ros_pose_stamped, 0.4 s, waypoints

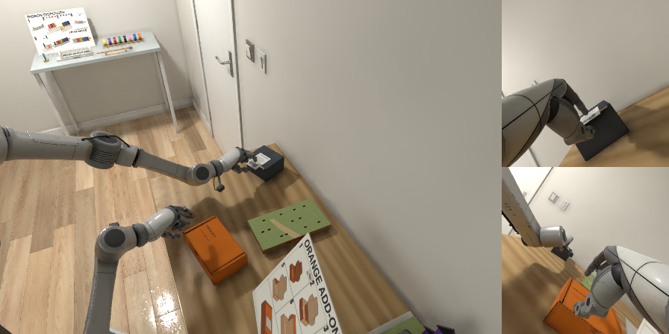R 547 67 119, 53 14 -84, 81 22 55, 38, tips 12 13 134, 16 88 135, 6 47 80, -11 44 71. L 886 275 79, 72 14 -68, -67 -13 -73, 14, tips 15 -29 134, 16 -71 135, 7 -48 80, -11 -43 72. Base. Camera 497 -608 908, 30 69 -66, 90 -43 -4
right_pose: {position: {x: 0.5472, y: 0.0674, z: 0.1193}, orientation: {x: 0.581, y: 0.762, z: 0.226, w: 0.175}}
right_gripper: {position: 0.0382}
right_thumb: {thumb_x: 0.0125, thumb_y: 0.0133, thumb_z: 0.1340}
right_index: {index_x: 0.0164, index_y: 0.0882, index_z: 0.1352}
right_middle: {middle_x: 0.0063, middle_y: 0.0471, middle_z: 0.0802}
right_ring: {ring_x: -0.0108, ring_y: 0.0436, ring_z: 0.0711}
left_pose: {position: {x: 0.8862, y: 0.2755, z: 0.0794}, orientation: {x: -0.708, y: 0.582, z: -0.255, w: 0.308}}
left_gripper: {position: 0.0142}
left_thumb: {thumb_x: 0.0150, thumb_y: -0.0290, thumb_z: 0.1341}
left_index: {index_x: 0.0163, index_y: -0.0712, index_z: 0.1352}
left_middle: {middle_x: 0.0067, middle_y: -0.0475, middle_z: 0.0802}
left_ring: {ring_x: -0.0109, ring_y: -0.0434, ring_z: 0.0718}
base: {forward: 0.0000, left: 0.0000, turn_left: 0.000}

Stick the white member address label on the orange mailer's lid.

right_pose: {position: {x: 0.5471, y: 0.0676, z: 0.1194}, orientation: {x: 0.581, y: 0.762, z: 0.226, w: 0.175}}
right_gripper: {position: 0.0380}
right_thumb: {thumb_x: 0.0127, thumb_y: 0.0126, thumb_z: 0.1340}
right_index: {index_x: 0.0164, index_y: 0.0886, index_z: 0.1352}
right_middle: {middle_x: 0.0063, middle_y: 0.0471, middle_z: 0.0803}
right_ring: {ring_x: -0.0108, ring_y: 0.0436, ring_z: 0.0712}
left_pose: {position: {x: 0.8858, y: 0.2757, z: 0.0806}, orientation: {x: -0.708, y: 0.582, z: -0.255, w: 0.308}}
left_gripper: {position: 0.0115}
left_thumb: {thumb_x: 0.0160, thumb_y: -0.0320, thumb_z: 0.1341}
left_index: {index_x: 0.0163, index_y: -0.0682, index_z: 0.1352}
left_middle: {middle_x: 0.0066, middle_y: -0.0474, middle_z: 0.0802}
left_ring: {ring_x: -0.0109, ring_y: -0.0434, ring_z: 0.0719}
